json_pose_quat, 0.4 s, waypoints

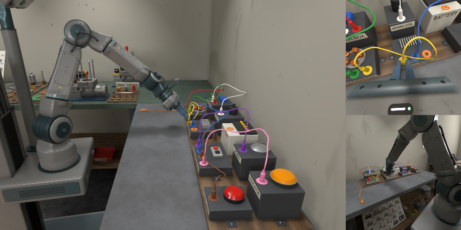R 621 57 79, 67 -25 -70, -35 -94 1, 10. Camera 366 -942 495, 17 91 -37, 98 -19 0
{"arm": {"position": [0.621, 0.057, 0.079], "rotation": [0.071, 0.907, -0.162, 0.381], "gripper": 0.010}}

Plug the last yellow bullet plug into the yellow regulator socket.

{"arm": {"position": [0.641, 0.051, 0.080], "rotation": [0.070, 0.907, -0.161, 0.382], "gripper": 0.000}}
